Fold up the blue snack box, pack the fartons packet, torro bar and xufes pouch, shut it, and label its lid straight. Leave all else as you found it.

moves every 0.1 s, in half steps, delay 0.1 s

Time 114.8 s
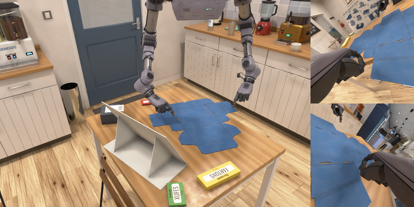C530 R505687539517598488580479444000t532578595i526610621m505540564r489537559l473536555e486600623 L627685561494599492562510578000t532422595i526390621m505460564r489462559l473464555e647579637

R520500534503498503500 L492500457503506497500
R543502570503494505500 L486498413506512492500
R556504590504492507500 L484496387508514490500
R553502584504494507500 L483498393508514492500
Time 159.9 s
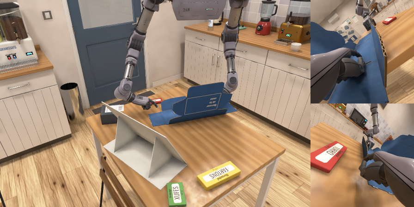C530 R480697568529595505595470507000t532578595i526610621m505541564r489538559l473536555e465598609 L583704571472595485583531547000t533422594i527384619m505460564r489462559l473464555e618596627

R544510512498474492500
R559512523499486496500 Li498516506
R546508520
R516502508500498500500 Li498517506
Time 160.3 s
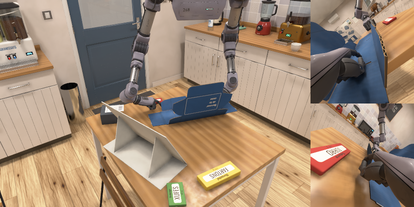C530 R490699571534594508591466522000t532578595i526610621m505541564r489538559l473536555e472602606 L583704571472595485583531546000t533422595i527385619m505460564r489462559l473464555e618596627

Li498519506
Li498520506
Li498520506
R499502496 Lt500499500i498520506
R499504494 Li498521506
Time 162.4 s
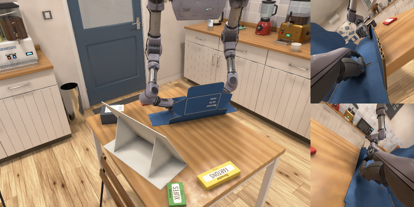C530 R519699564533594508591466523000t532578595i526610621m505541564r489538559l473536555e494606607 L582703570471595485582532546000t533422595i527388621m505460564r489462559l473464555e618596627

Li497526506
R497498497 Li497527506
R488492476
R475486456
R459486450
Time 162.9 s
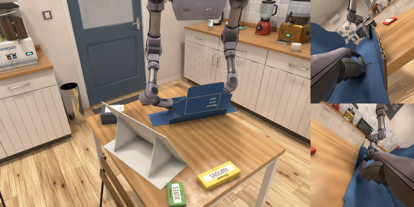C530 R518698562533594508591466523000t532578595i527611621m505541564r489538559l473536555e493607606 L582703570471595485582532546000t533422595i527388621m505460564r489462559l473464555e618596627

R448490461 Li497528505
R437496476i500499500
R434502481500502500500
R433508460501510504500
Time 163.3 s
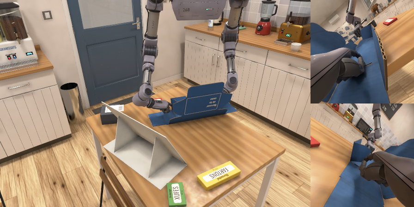C530 R508696554533594508591466523000t532578595i527611621m505541564r489538559l473536555e486607599 L582703570471595485582533546000t533422595i526390621m505460564r489462559l473464555e618596627

R436510429500516508500
R441508405498522511500
R453506404498522511500
R478504396498524511500 Li497527506
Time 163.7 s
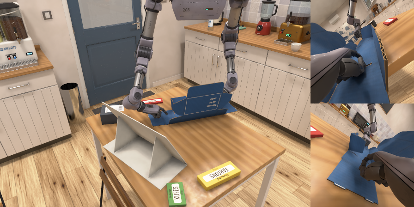C530 R494698541530595505594470513000t532578595i526610621m505541564r489538559l473536555e478606587 L582703570471595485582533546000t533422595i526390621m505460564r489462559l473464555e618596627

R508500395498522511500
R551498428498518509500
R574500472499512506500
R554508518 Li497527505
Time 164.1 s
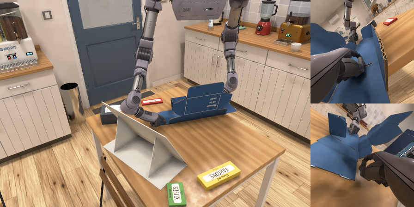C530 R495698521524597500597476499000t532578595i526610621m505541564r489538559l473536555e481605575 L582703570471594485582533546000t533422595i526390621m505460564r489462559l473464555e618596627

R518510543498504500500
R495500567499506494500
R497486583498512490500
R513480583498516490500
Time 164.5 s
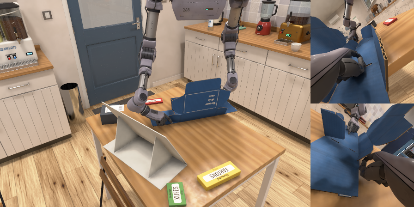C530 R501699528524597499597476495000t532578595i526610621m505541564r489538559l473536555e484607585 L582703570471594485582533546000t533422595i526390621m505460564r489462559l473464555e618596627

R535480580498518492500
R554486565499524494500
R562492553499532496500 Li497526505
R569500539500538498500
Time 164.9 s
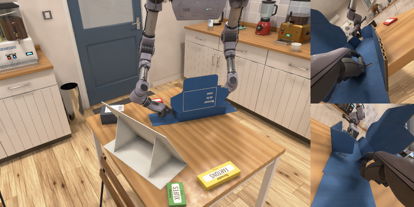C530 R506695543528596494594472482000t532578595i526609622m505541564r489538559l473536555e483605607 L582703570471594485582533546000t533422595i526390621m505460564r489462559l473464555e618596627

R571508522500538500500
R570516502500536500500i500502499
R561518490500530500500
R540512488500520500500i500502499
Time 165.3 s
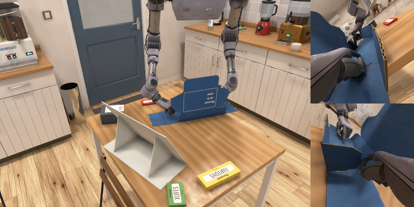C530 R520696548526596488586471458000t532578595i526609621m505541564r489538559l473536555e495602620 L582703570471594485582533546000t533422595i526390621m505460564r489462559l473464555e618596627

Ri500502500 Li497526505
R502502500
hold
hold
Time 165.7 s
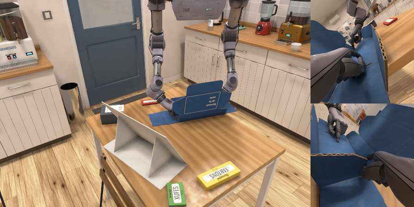C530 R525698546525596485582471450000t532578595i527611621m505541564r489538559l473536555e500603620 L582703570471595485582533546000t533422595i526390621m505460564r489462559l473464555e618596627

R497498503500498500500
R476492510500486500500
R452484513500474500500
R435484503500468500500
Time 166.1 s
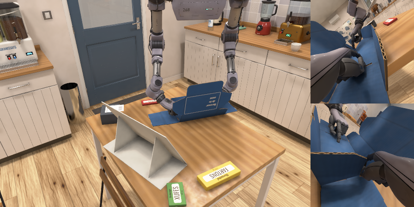C530 R524697547525596486584471454000t532578595i527611621m505541564r489538559l473536555e498602620 L582703570471595485582533546000t533422595i526390621m505460564r489462559l473464555e618596627

R432490489500464500500
R436498472500462500500i500499500
R434498464500464500500
R431484477502478500500
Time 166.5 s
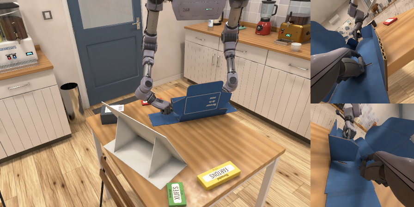C530 R510695546528596492593471476000t532578595i527611621m505541564r489538559l473536555e485604612 L582703570471595485582533546000t533422595i526390621m505460564r489462559l473464555e618596627

R428464500502492500500
R447436510
R475418508500502498500
R507436511504514493500
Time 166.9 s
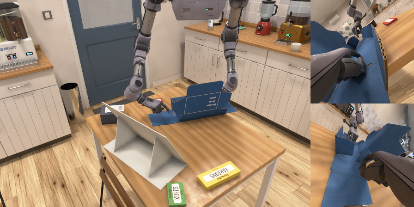C530 R496687544529596496595471485000t532578595i526610621m505541564r489538559l473536555e473601610 L582703570471595485582533546000t533422595i526390621m505460564r489462559l473464555e618596627

R527466518511526487500
R538482522513532485500
R538484522513534485500 Li498525506
R537484524513534485500
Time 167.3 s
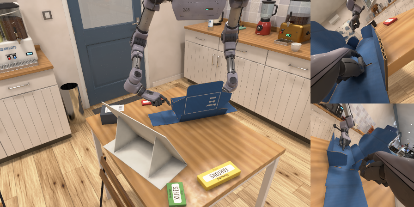C530 R500678547534594497589466470000t532578595i526610621m505541564r489538559l473536555e469597619 L582703570471595485582533546000t533422595i526390621m505460564r489462559l473464555e618596627

R536484522513534485500
R536484522513534485500
R537484524513534485500
R536484522513534485500
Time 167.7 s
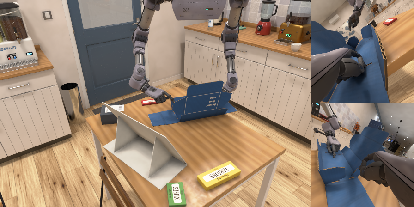C530 R508674551543590496575462446000t532578595i526610621m505541564r489538559l473536555e471593629 L582703570471595485582533546000t533422595i527389621m505460564r489462559l473464555e618596627

R537484524513534485500
R537484524513534485500
R537484524513534485500 Li497526505
R537484524513534485500
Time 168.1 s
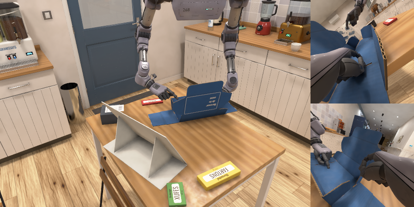C530 R515671556551586493555461427000t532578595i526610621m505541564r489538559l473536555e477589638 L582703570471595485582533546000t533422595i527389621m505460564r489462559l473464555e618596627

R534484523513532485500
R536484522513532485500 Li497527505
R534486523511530487500
R522490515506520492500
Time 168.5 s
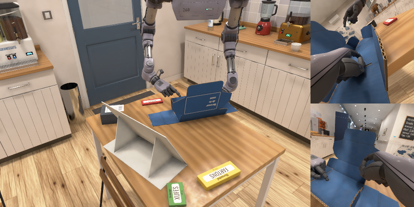C530 R523667561558581488532464412000t532578595i526610621m505541564r489538559l473536555e485584647 L582703570471595485582533546000t533422595i526390621m505460564r489462559l473464555e618596627

R510496506
hold
hold
hold
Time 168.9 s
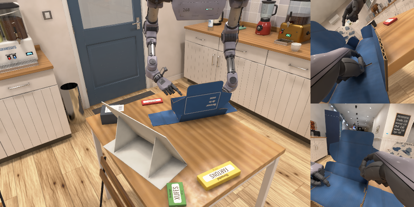C530 R526666562559579485523466409000t532578595i526610621m505541564r489538559l473536555e490582650 L582703570471595485582533546000t533422595i526390621m505460564r489462559l473464555e618596627

hold
R500502502
R503502503
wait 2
Li498526505
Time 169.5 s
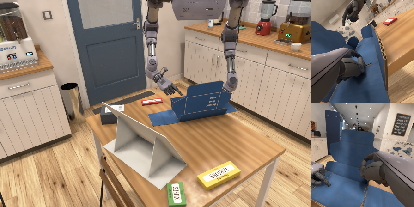C530 R526666563559579485523466409000t532578595i526610621m505541564r489538559l473536555e490582650 L582703570471595485582533546000t533422595i526390621m505460564r489462559l473464555e618596627

hold
Rt500498503i500501499m500499501
Rt500481520i501507496m500501515r500499505l500500501
Rt494440533i502514490m500521540r500506531l501499517
Rt486404519i502514489m500560548r497540553l496521545 Li498526506
Rt483405494i502515488m500585529r494582544l487566543
Rt488439483i501510491m500573504r492591512l481590509
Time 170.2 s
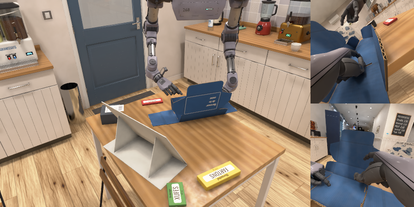C530 R526666563559579485523466409048t528527627i528622613m505558602r489542589l474535574e490582650 L582703570471595485582533546000t533422595i526390621m505460564r489462559l473464555e618596627

Rt494471484
Rm500516493r498525487
Rt499495495m500506497l498507491
hold
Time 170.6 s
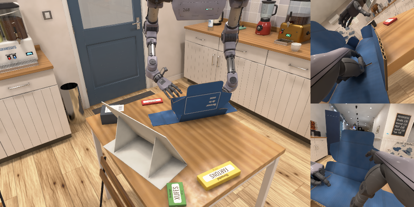C530 R526666563560579485523465409096t516464609i529632604m505631607r481632603l455623584e490582650 L582703570471595485582533546000t533422595i527389621m505460564r489462559l473464555e618596627

hold
R505522503 Li497527505
R507544504
R507558503
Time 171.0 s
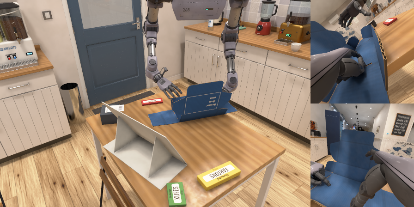C530 R526667563559579485523466409096t515463607i529632604m505634605r481633602l455624584e490583649 L582703570471595485582533546000t533422595i526389621m505460564r489462559l473464555e618596627

R503554497t500499499
R506544480
R511528467502500500500
R507518470
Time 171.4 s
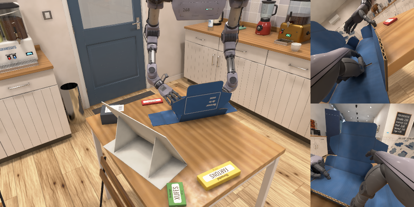C530 R528678562560579485523465409096t516462607i529632604m505634605r481633602l455624584e492589643 L582703570471595485582533546000t533422595i526390621m505460564r489462559l473464555e618596627

R506518482502500501500t495501500
R506522492500500502500
R509522494498500500500t492501501 Li498525505
Rt487502501
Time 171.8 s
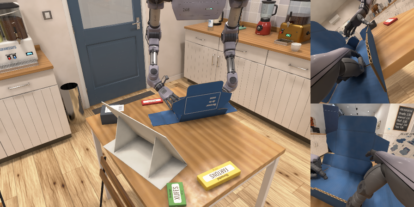C530 R527680558559580490523471407096t524461606i529632604m505634605r481633602l455624584e495591640 L582703570471594485582533547000t533422595i526391621m505460564r489462559l473464555e618596627

R511516495t484502501
Rt482502501
Rt480503500
R512510497491500496500t479503500
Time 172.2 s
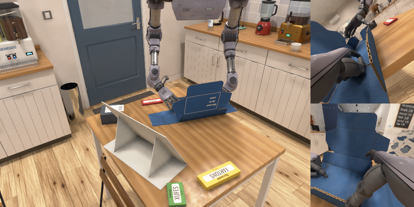C530 R527681558558581492524474406096t526461606i529632604m505634605r481633602l455624584e496591640 L582703570471594485582533547000t533422595i526391621m505460564r489462559l473464555e619596627

R510498498504500499500t478503500 Li498525505
R508484498515498503500t479503500
R506474490522498505500t483503499
R503474485529500508500t493501500
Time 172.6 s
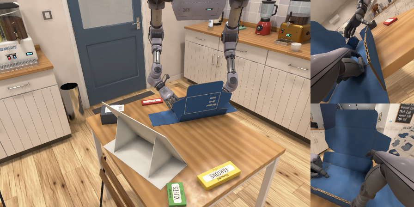C530 R528679558557582499524482404096t509463606i529632604m505634605r481633602l455624583e500591641 L582703570471594485582533547000t533422595i527389621m505460564r489462559l473464555e618596627

R504492481533500509500t507499500
R506512480531500509500t512498501
R503518487520500506500t512498500
R501516498509500504500
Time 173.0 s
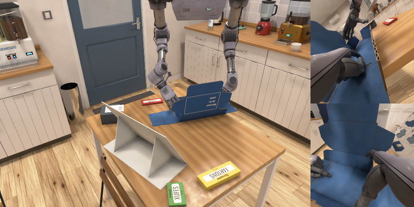C530 R529678556552584518525505403096t509463606i529632604m505634605r481633602l455624583e509593637 L582703570471595485582533546000t533422595i526390621m505460564r489462559l473464555e618596627

R499516504
R502514501502500501500
hold
hold
